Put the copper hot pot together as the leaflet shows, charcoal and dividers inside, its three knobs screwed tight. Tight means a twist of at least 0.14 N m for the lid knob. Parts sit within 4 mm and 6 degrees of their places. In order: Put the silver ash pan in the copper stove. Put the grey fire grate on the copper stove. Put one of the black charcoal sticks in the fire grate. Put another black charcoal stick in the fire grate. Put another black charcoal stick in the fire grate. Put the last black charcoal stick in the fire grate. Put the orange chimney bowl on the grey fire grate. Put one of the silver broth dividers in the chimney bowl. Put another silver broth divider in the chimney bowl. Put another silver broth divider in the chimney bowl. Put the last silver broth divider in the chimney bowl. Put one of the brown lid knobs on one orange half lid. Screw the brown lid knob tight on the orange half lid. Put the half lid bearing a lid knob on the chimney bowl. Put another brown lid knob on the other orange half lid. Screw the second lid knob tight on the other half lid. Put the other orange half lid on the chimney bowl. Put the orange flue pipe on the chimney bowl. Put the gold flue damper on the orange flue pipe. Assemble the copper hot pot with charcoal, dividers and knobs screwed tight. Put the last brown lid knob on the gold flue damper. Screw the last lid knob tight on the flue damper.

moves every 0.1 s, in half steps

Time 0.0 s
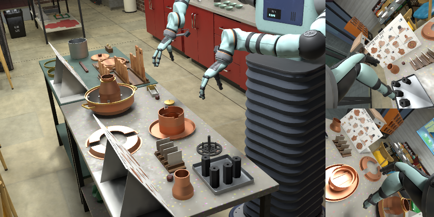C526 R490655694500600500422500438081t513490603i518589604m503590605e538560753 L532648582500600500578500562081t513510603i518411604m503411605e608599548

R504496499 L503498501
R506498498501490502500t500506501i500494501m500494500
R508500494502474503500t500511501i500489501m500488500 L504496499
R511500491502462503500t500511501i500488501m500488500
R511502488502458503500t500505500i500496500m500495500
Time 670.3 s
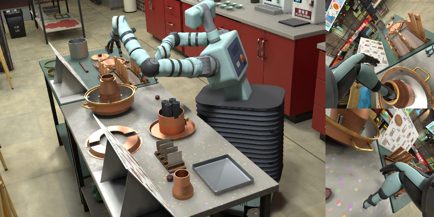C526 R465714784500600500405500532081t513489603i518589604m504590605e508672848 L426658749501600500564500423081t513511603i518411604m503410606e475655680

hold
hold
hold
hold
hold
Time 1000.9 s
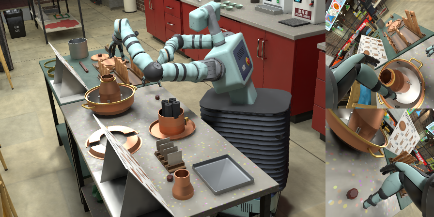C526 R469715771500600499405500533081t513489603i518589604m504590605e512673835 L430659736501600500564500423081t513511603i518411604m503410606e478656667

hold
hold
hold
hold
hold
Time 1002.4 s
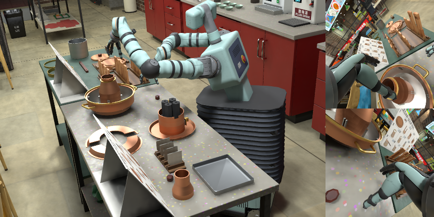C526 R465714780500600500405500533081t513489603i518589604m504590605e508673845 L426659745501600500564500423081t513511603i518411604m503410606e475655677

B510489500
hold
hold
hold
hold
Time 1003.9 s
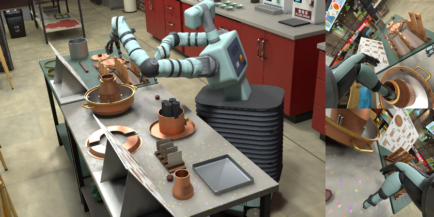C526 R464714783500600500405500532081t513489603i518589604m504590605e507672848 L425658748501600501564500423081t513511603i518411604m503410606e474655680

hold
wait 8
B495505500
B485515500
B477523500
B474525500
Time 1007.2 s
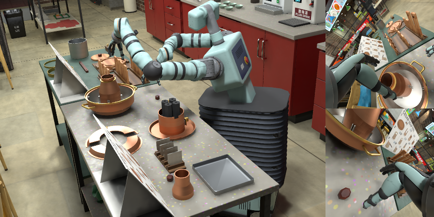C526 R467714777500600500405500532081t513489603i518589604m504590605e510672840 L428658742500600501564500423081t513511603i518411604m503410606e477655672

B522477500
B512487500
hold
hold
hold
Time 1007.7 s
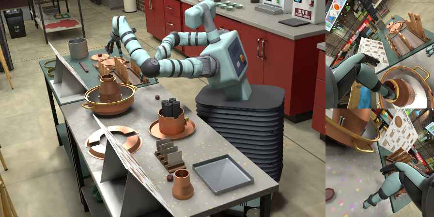C526 R465713782500600500405500532081t513489603i518589604m504590605e507672848 L426658747500600501564501423081t513511603i518411604m503410606e475655679

hold
hold
hold
hold
hold
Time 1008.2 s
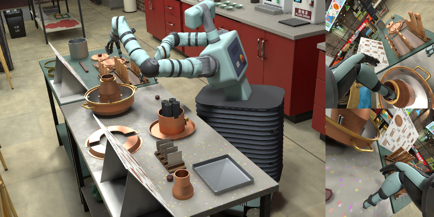C526 R464714783500600500405500532081t513489603i518589604m504590605e507672848 L425658748501600501564500423081t513511603i518411604m503410606e474655680

hold
hold
hold
hold
hold
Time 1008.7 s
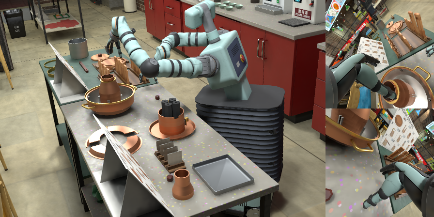C526 R464714783500600500405500533081t513489603i518589604m504590605e507672848 L425658748501600501564500423081t513511603i518411604m503410606e474655680

hold
hold
hold
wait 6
B497503500
B489512500
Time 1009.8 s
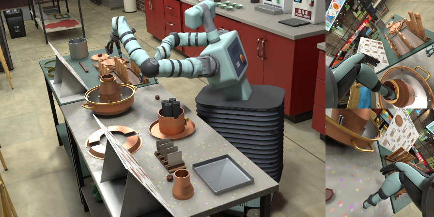C526 R465714782500600499405500532081t513489603i518589604m504590605e507672847 L426659747501600500564500423081t513511603i518411604m503410606e475655679

B480522501
B476526501
B480522501
B489511501
hold
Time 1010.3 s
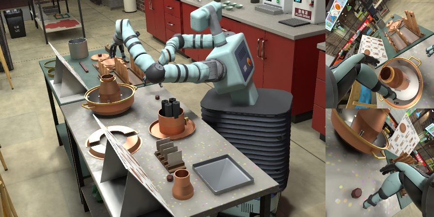C526 R470714767500600501405500532081t513489603i518589604m504590605e512672833 L431658731500600501565501424081t513511603i518411604m503410606e480655665

hold
hold
hold
hold
hold
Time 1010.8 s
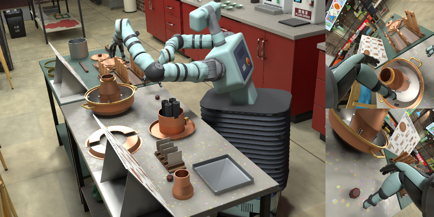C526 R470714768500600500405500532081t513489603i518589604m504590605e512672833 L431658733500600501565500424081t513511603i518411604m503410606e480655665

hold
hold
R503496501 L503496501
hold
B501499500
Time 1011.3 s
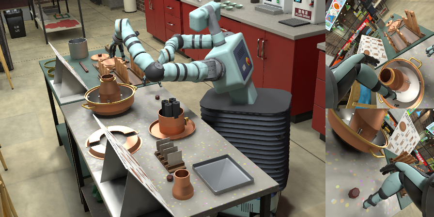C526 R470714769500600500405500532081t513489603i518589604m504590605e512672833 L431658733501600501565500424081t513511603i518411604m503410606e480655665

B507493500
B516484500
B523477499
B524476499
B517483499
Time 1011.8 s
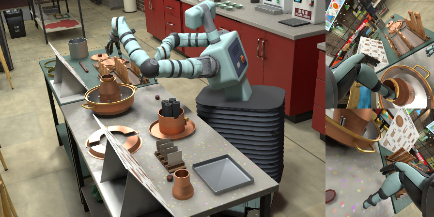C526 R464715783500600499405501532081t513489603i518589604m504590605e507673846 L425659748501600500564499423081t513511603i518411604m503410606e475656678

hold
hold
hold
hold
hold
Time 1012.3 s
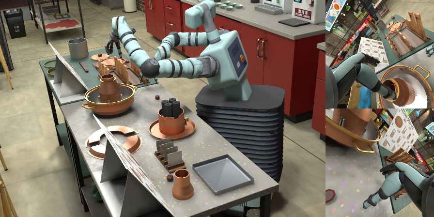C526 R464714782500600500405500532081t513489603i518589604m504590605e507672847 L426658746500600501564500423081t513511603i518411604m503410606e474655679

hold
hold
hold
hold
hold
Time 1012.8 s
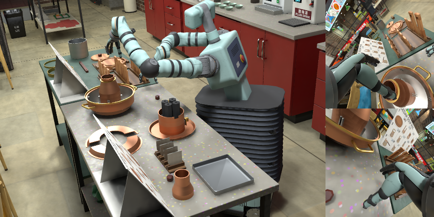C526 R464714783500600500405500532081t513489603i518589604m504590605e507672847 L425658747500600501564500423081t513511603i518411604m503410606e474655679

hold
hold
hold
hold
hold
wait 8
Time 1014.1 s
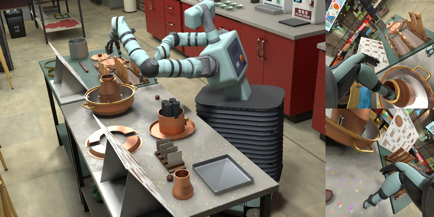C526 R464714783500600500405500532081t513489603i518589604m504590605e507672847 L425658747501600501564500423081t513511603i518411604m503410606e474655679

B497503500
B489512500
B480523500
B476527501
B479523501
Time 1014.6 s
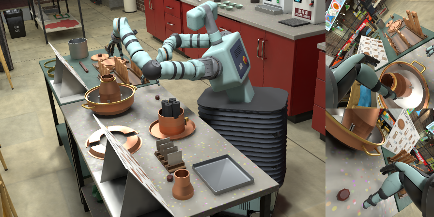C526 R468714772500600500405500532081t513489603i518589604m504590605e510672837 L429658737500600501564500424081t513511603i518411604m503410606e478655668

B489512500
hold
hold
hold
hold
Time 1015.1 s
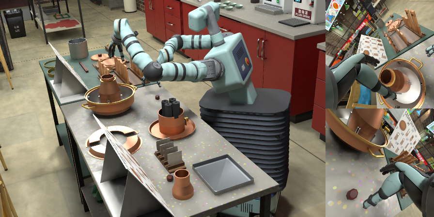C526 R468715770500600499405501533081t513489603i518589604m504590605e512672833 L429659735501600500564499423081t513511603i518411604m503410606e479656665

hold
hold
hold
hold
hold
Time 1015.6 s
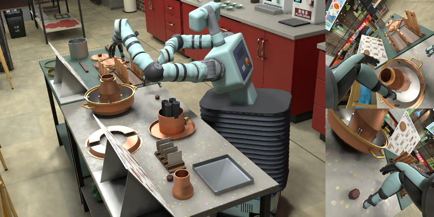C526 R469714769500600500405500532081t513489603i518589604m504590605e511672833 L430658733501600500564500423081t513511603i518411604m503410606e479655665

hold
hold
hold
B501498500
B508491500
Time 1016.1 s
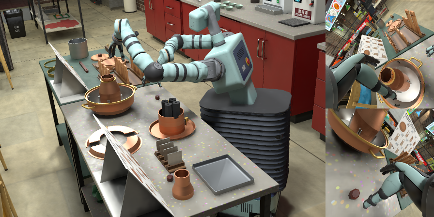C526 R469714768500600500405500532081t513489603i518589604m504590605e511672833 L430658733501600501564500424081t513511603i518411604m503410606e479655665

B518481501
B524474501
B523475501
B515483501
hold
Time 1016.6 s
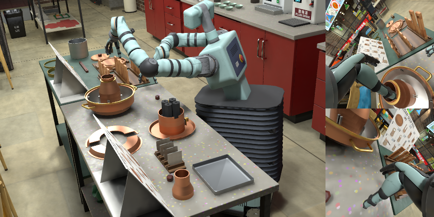C526 R463715785501600499405501532081t513489603i518589604m504590605e506672847 L424659750501600500565499424081t513511603i518411604m503410606e474655679

hold
hold
hold
hold
hold
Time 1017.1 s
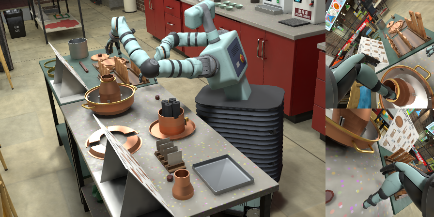C526 R464714783500600500405500532081t513489603i518589604m504590605e506672848 L425659747501600500565500424081t513511603i518411604m503410606e474655679

hold
hold
hold
hold
hold
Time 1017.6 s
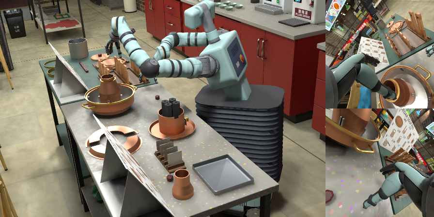C526 R464714782500600500405500532081t513489603i518589604m504590605e506672847 L425658747501600501565500424081t513511603i518411604m503410606e474655679

hold
hold
hold
hold
hold
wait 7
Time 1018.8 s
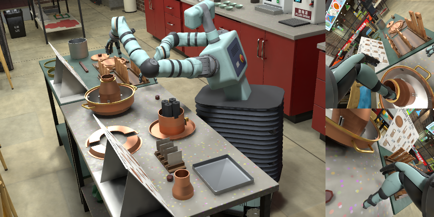C526 R464714783500600500405500532081t513489603i518589604m504590605e506672847 L425658747501600501565500424081t513511603i518411604m503410606e474655679

B497503500
B489512499
B480521497
B475525497
B479521498
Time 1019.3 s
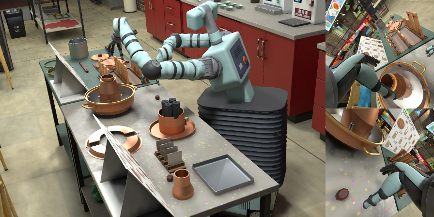C526 R468714773500600500405500533081t513489603i518589604m504590605e511672838 L429658738500600501564500423081t513511603i518411604m503410606e478655669

B489511499
hold
hold
hold
hold
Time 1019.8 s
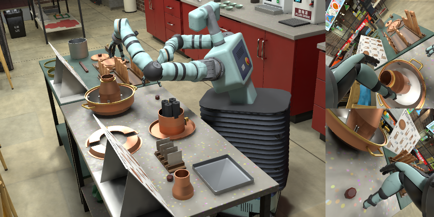C526 R469715771500600499406501533081t513489603i518589604m504590605e512672835 L430659736501600500564499423081t513511603i518411604m503410606e479656667

hold
hold
hold
hold
hold
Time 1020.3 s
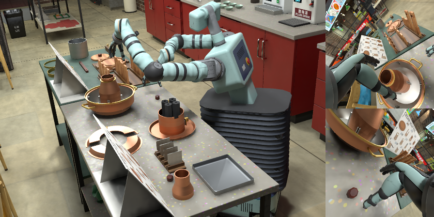C526 R469714770500600500406500533081t513489603i518589604m504590605e512672834 L430658735501600500564500423081t513511603i518411604m503410606e479655667

hold
hold
hold
B501498500
B508491501
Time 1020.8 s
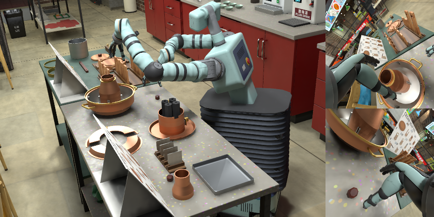C526 R469714770500600500406500533081t513489603i518589604m504590605e512672835 L430658735501600501564500423081t513511603i518411604m503410606e479655667

B518481502
B524475502
B522477501
B513486501
hold
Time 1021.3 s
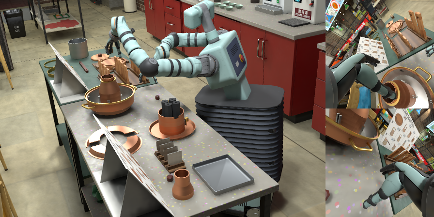C526 R463715785501600499405501532081t513489603i518589604m504590605e507672848 L424659750501600499564499424081t513511603i518411604m503410606e475655680

hold
hold
hold
hold
hold
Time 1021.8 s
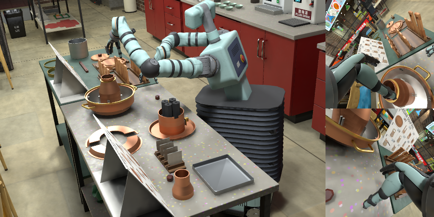C526 R464714783500600500405500532081t513489603i518589604m504590605e507672848 L425659748501600500565500424081t513511603i518411604m503410606e474655680

hold
hold
hold
hold
hold
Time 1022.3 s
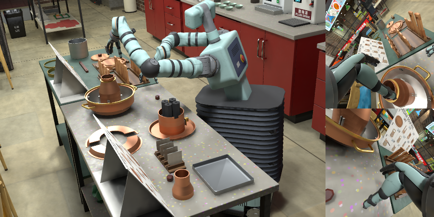C526 R464714783500600500405500532081t513489603i518589604m504590605e507672848 L426658747501600501565500424081t513511603i518411604m503410606e475655679

hold
hold
hold
hold
hold
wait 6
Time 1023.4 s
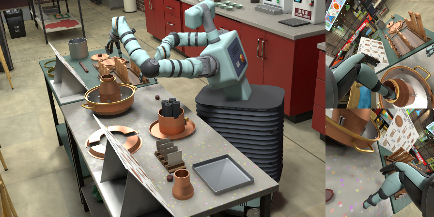C526 R464714783500600500405500532081t513489603i518589604m504590605e507672847 L425658747501600501565500424081t513511603i518411604m503410606e475655679

B498502500
B491510499
B482519499
B476525499
B478523499
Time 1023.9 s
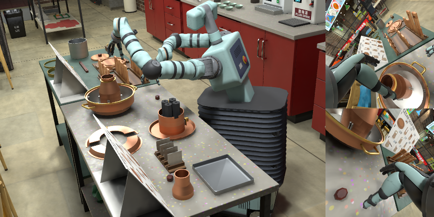C526 R468714774500600500405500532081t513489603i518589604m504590605e510672838 L429658739501600500564500423081t513511603i518411604m503410606e478655670

B487514499
hold
hold
hold
hold
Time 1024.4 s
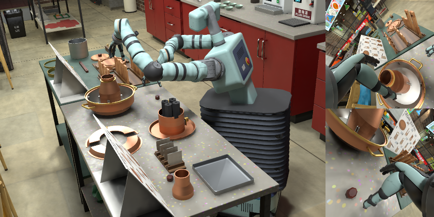C526 R469715771500600499406501533081t513489603i518589604m504590605e512672835 L430659736501600500564499423081t513511603i518411604m503410606e479656667

hold
hold
hold
hold
hold
